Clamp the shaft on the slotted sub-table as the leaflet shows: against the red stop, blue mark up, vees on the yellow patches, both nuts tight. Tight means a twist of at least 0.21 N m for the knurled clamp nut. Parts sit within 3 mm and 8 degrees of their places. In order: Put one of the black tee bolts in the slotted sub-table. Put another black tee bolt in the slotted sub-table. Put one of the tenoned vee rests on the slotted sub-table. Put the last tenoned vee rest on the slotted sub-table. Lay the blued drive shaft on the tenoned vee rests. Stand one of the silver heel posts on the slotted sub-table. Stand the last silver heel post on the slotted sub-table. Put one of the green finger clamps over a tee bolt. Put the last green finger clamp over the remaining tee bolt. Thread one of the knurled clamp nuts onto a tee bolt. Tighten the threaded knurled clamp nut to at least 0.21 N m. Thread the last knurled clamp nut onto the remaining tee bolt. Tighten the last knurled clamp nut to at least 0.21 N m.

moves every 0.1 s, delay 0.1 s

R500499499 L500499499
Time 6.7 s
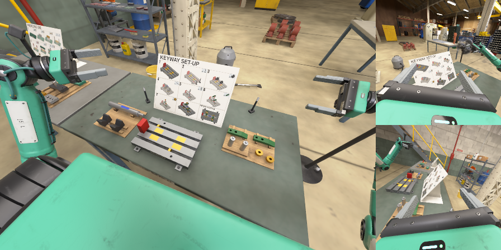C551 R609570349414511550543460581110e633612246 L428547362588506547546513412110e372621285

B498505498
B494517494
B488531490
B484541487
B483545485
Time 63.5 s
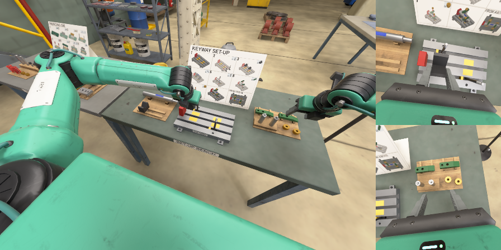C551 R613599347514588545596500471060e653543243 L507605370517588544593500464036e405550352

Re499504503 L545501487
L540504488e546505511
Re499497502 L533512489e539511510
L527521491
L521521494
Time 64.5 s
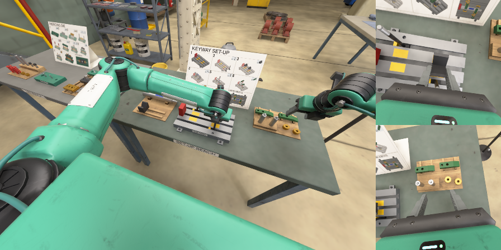C551 R613598347514588545596500471060e653543243 L535621363518588544593500464036e435559359

L500500498
hold
hold
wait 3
L497497500
hold
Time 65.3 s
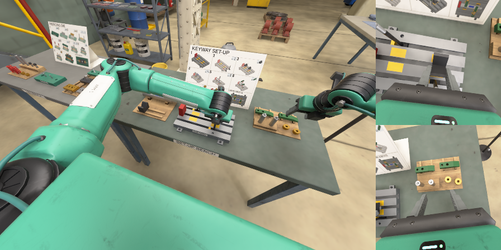C551 R613598347514588545596500471060e653543243 L536622363518588544593500464036e436560359

L498498499
hold
hold
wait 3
L499502499501500500500
L499507498
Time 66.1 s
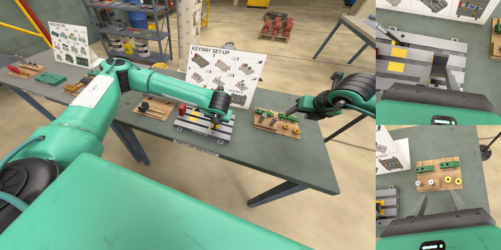C551 R613598347514588545596500471060e653543243 L535622363518588544593500464036e436560359

L499508498
L499506500e501501500
hold
hold
hold
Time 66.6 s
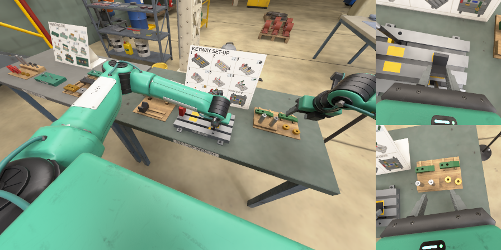C551 R613599347514588545596500471060e653543243 L535627363518588545593500464036e437561359

L499498499
L499499499500500500519
hold
hold
hold
hold
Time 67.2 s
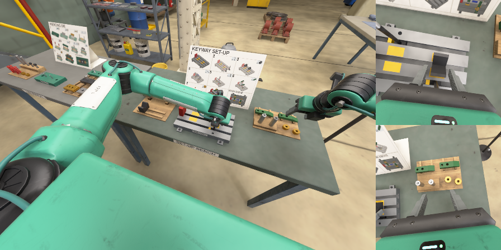C551 R613599347514588545596500471060e653543243 L535627363518588545593500464055e437561359

hold
L499494499
L499486499
L498476500
L497468500500500500520
L490464500
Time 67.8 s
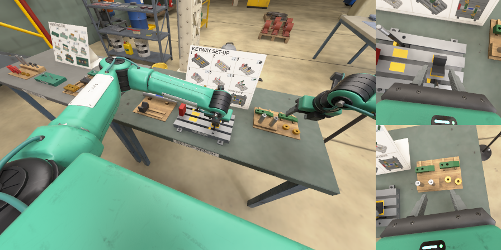C551 R613599347514588545596500471060e653543243 L535617363518588545593500464058e435557359

L481466502
L469474505e469483496
L459484507
L452492509
L449498509
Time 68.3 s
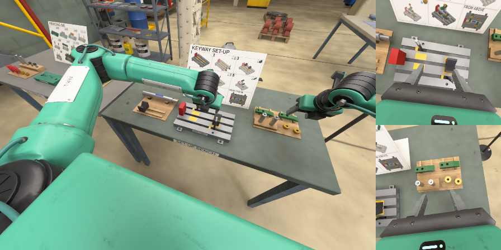C551 R613597347514588545596500471060e653543243 L517604367518588545593500463075e416549356

L448502509e447501483
Re499498503 L449502509
L449502508e448502475
L449503508e450503472
L450501509500500500500e455502470
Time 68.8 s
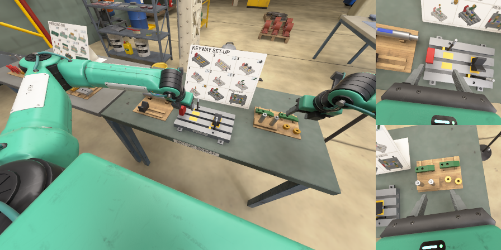C551 R613598347514588545596500471060e653542243 L489606372518588545593500463075e386550343

Re500501502 L449503509e456502466
L449503509
L450502508
L450501509
L449502509
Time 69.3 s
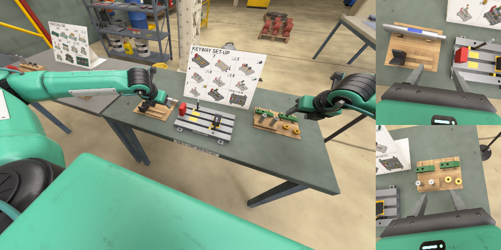C551 R613598347514588545596500471060e654543243 L461608377518588545593500463075e363553322

L451502508
L453503508
L458504508
L463504506500501500500
L470503505
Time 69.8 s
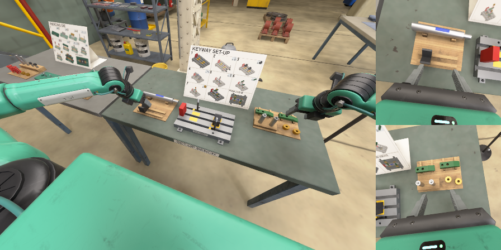C551 R613598348514588545596500471060e654543243 L438610382518588545593500463075e353554306

L477503503
L484502502
L492501501
L497500500
hold
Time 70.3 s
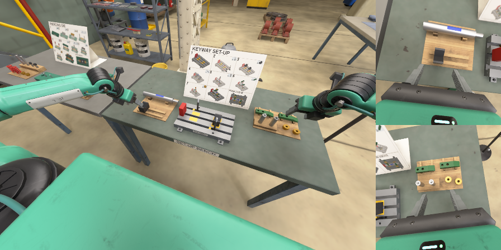C551 R613598348514588545596500471060e654543244 L429612384518588545593500462075e349554298

hold
hold
hold
L501499498
L502499498
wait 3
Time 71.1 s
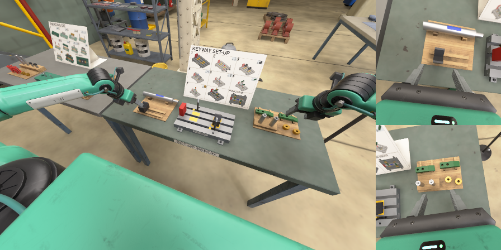C551 R613598348514588545596500471060e654543243 L429612383518588545593500462075e349554298

L502506503500499500480
L503514507
L504518509
L505519509500499500500
L504519508
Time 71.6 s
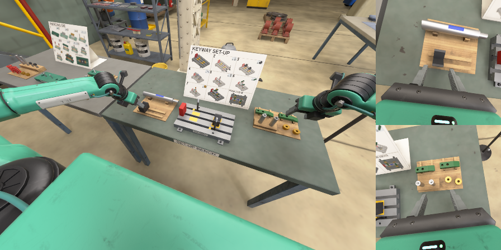C551 R613598348514588545596500471060e654543243 L431620388517588544593500464055e352555303

L504517507
L503516507
L503515507
L502511505
L502506503e504499508
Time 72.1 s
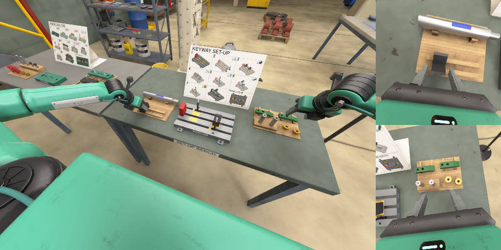C551 R613598348514588545596500471060e654543243 L432629392517588544593500464055e355556309

L501502501e502497506
hold
hold
L500499498500500500460
L500499499500500500460
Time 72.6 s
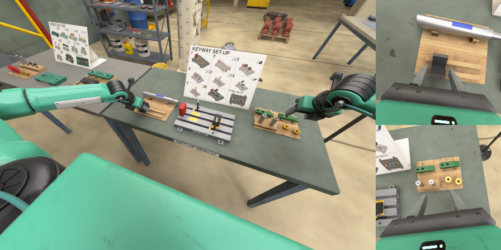C551 R613598348514588545596500471060e654543243 L433630392517588545593500464051e355556310

L500499499501500500460
hold
L500499499500500500500
hold
hold
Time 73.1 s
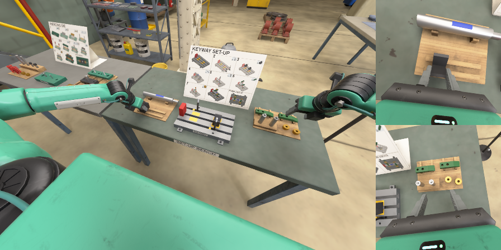C551 R613599348514588545596500471060e654543243 L433630392517588545593500464036e355556309

L502493499
L505487498
L514480496
L524475493
L536474490
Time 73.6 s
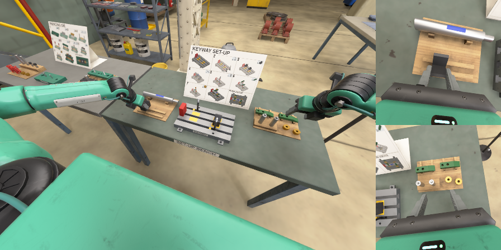C551 R613598347514588545596500471060e654543243 L437625391517588544593500464036e356556310

L543476489
L546478488
L548477487e524494532
L548477487e528492532
L546477488e531492532
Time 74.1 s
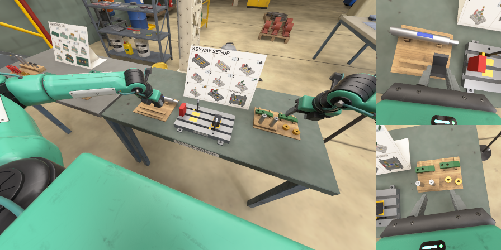C551 R613599347514588545596500471060e654544243 L461613385517588545593500464036e365554323

L546478487e534493532
L547479487e535493531
L547482488e538491530
L544488488e539493527
L540497489e539497524
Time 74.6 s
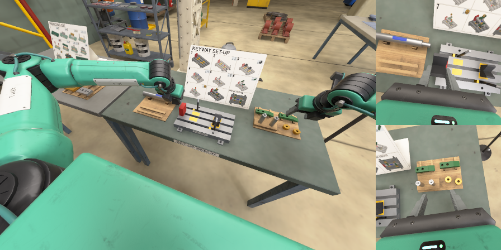C551 R613598347514588545596500471060e653543243 L489602378517588544593500464036e387548343

L534507490
L526517492
L520524494
L515526495
L512526496
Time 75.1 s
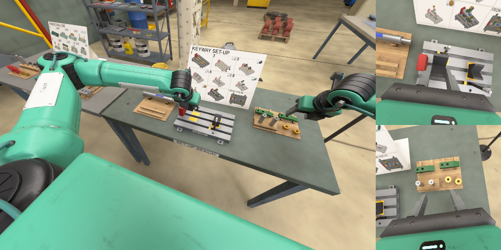C551 R613598347514588545596500471060e653543243 L503613375517588544593500464036e402553351

L509521497e512510505
L506516497e511505504
L503508497e506504502
L501502498
L500499499
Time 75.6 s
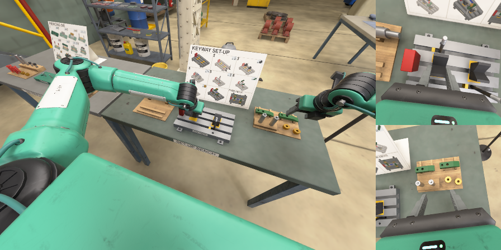C551 R613598347514588545596500471060e653543243 L507621374517588544593500464036e405557352

hold
L499498499501500500500
hold
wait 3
L499497499
L498497499
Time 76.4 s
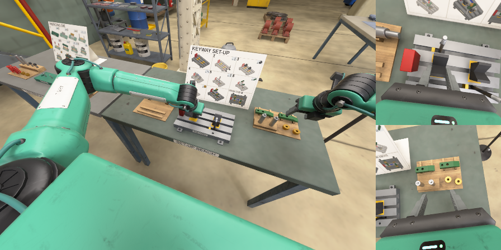C551 R613598347514588545596500471060e653543243 L507622374517588545593500464036e406557353

hold
hold
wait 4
L500503499
L500508499
L499508499
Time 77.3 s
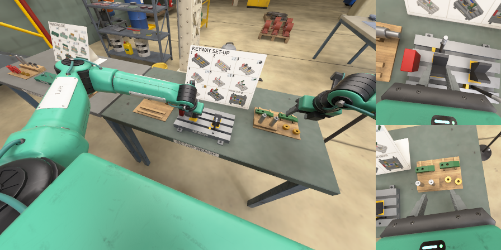C551 R613598347514588545596500471060e653543243 L507624374517588545593500464036e406558353

L499505499
L499502499
hold
hold
L500500499500500500519
hold
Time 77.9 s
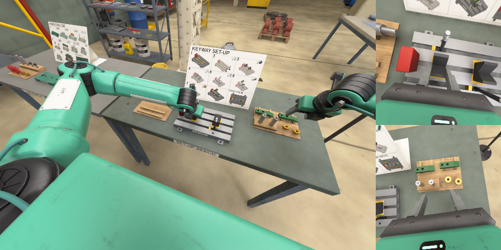C551 R613598347514588545596500471060e653543243 L506626375517588545593500464036e406560353

hold
hold
L499499499
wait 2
L499493499
L499486499
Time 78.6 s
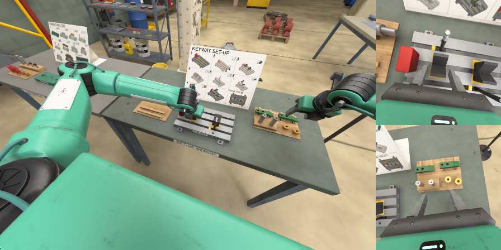C551 R613598347514588545596500471060e653543243 L506625375517588545593500464055e406559353

L500478499500504500500
L499472500500508500525e493483498
L495470503500512500500
L490473507500516501500
L483481513500518501500
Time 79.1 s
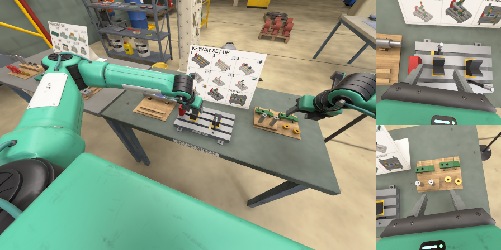C551 R613598347514588545596500471060e653543243 L505612376523588542587501451080e401552351

L477488517499518500500
L474495520499518500500
L473499520500518501500
L473501520500518501500
L473502520500518500500e482500487
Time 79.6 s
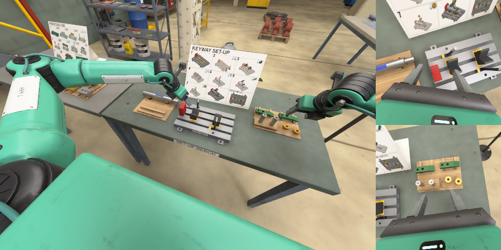C551 R613598347514588545596500471060e654543243 L491609387535589530562501422080e384551341

L473502521500518500500
L473501520500518501500
L473502519500518501500
L472502520500518501500
L472501520500519501500
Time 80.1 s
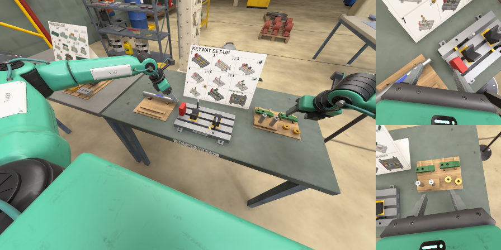C551 R613598347514588545596500471060e654543243 L477610398542589517535502406080e378552336

L473501520500519501500
L472502520500518501500
L472502519500518501500
L472502519500518501500
L473502519500518501500e511501508
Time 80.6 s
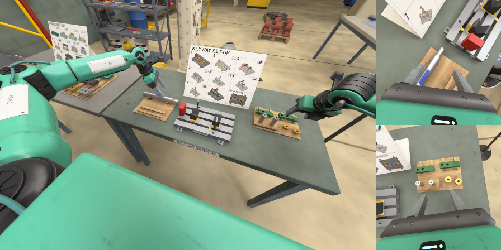C551 R613598347514588545596500471060e654543243 L462611409544590502501501400080e378555336

L473504519500518501500e514502510
L474504518500517501500e516504511
L478504515500515501500e517502512
L482502513501512500500e515502510
L488501508501508500500
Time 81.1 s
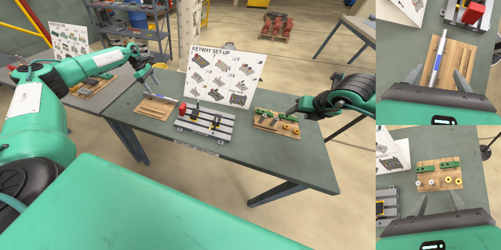C551 R613598347514588545596500471060e654543243 L447614420541590487468501405080e385556342

L493501503500504501500
hold
hold
L500499499
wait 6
L501499499
hold
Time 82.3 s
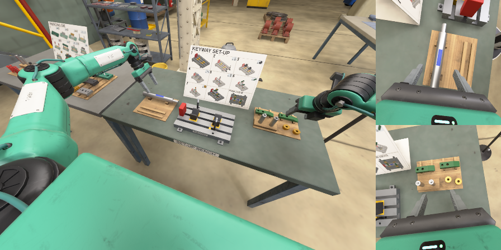C551 R613598347514588545596500471060e654543243 L445615421540591486465501407080e387557343

hold
hold
L503506497500500500475
L506515495
L508519495
L509519496
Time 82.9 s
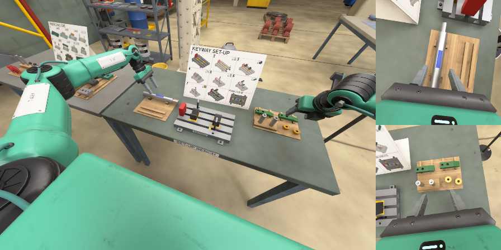C551 R613598347514588545596500471060e654543243 L448621420540590486464501407055e388559343

L509519496
L509518495
L508516496
L507515496
L505511497
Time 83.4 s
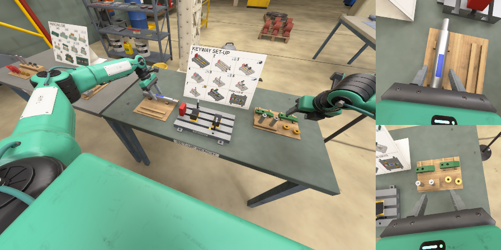C551 R613598347514588545596500471060e654543243 L452631419540590486465501407055e390563344

L504507497
L502502498
hold
L500498499501501500460
L500498499501501500460
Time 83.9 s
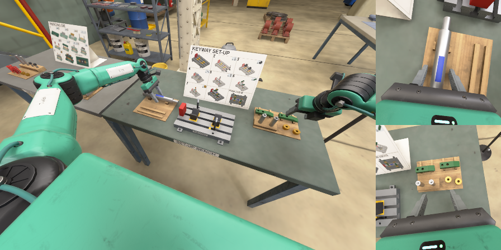C551 R613598347514588545596500471060e654543243 L453633418540591486464501407042e390564344

L500499499500500500460
L500499499500500500490
L500499499500500500490
L500499499500500500490
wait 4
L500493499
L500486499
